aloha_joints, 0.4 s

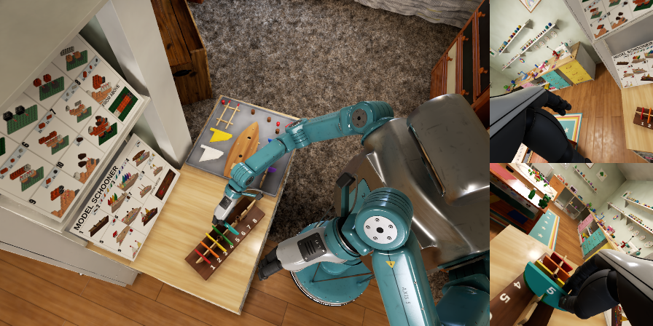R joints 25 32 -28 91 43 -50 -7, 533 -213 135, 13 8 -99, 86 49 15, 1, tips 15 38 124, 21 54 125, 4 54 125. L joints 121 16 -61 84 77 -115 63, 448 71 670, 0 0 -100, -100 0 0, 96, tips 15 12 123, 21 -106 124, 4 -106 125. Torso joints 402. Base. Camera 568 146 1273, -15 -44 -88, -95 33 0
[2.115, 0.282, -1.062, 1.472, 1.351, -2.009, 1.102, 1.00, 0.015, 0.012, 0.123, 0.021, -0.106, 0.124, 0.004, -0.106, 0.125, 0.437, 0.556, -0.483, 1.581, 0.749, -0.881, -0.131, 0.01, 0.015, 0.038, 0.124, 0.021, 0.054, 0.125, 0.004, 0.054, 0.125, 0.402, 0.000, 0.000, 0.000]

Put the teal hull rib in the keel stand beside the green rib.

[2.115, 0.281, -1.061, 1.472, 1.352, -2.009, 1.102, 1.00, 0.015, 0.012, 0.123, 0.021, -0.106, 0.124, 0.004, -0.106, 0.125, 0.445, 0.533, -0.495, 1.539, 0.716, -0.891, -0.111, 0.00, 0.017, 0.051, 0.119, 0.020, 0.045, 0.121, 0.005, 0.050, 0.123, 0.402, 0.000, 0.000, 0.000]
